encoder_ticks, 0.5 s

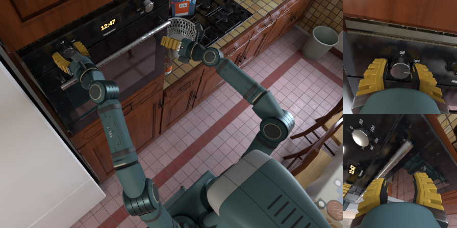R joints 5 0 7 87 24 20 -2, 618 -256 1513, 95 26 -19, 7 -74 -67, 51. L joints -25 26 2 52 -68 29 43, 717 104 1625, 100 -1 0, -1 -100 -2, 49. Torso joints 159. Camera 114 283 2302, 29 -37 -89, -68 -73 8
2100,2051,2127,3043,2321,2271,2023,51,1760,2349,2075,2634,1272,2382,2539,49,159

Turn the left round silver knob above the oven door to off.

2120,2069,2123,3045,2650,2250,1916,50,1753,2351,2062,2632,1272,2381,2607,4,159
